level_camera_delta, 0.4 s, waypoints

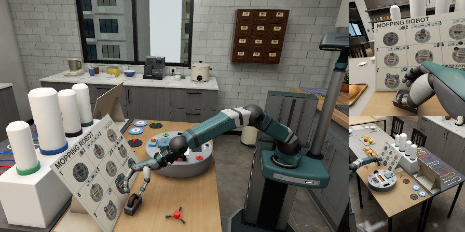R -139 555 642, -26 68 -68, -93 0 37, 32, tips 15 23 124, 24 70 126, 6 70 125. Base. Camera 1495, 1 37 93, 100 -2 0

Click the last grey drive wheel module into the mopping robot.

R500528500500500500491t500504500i500493500m500494500 B500500500
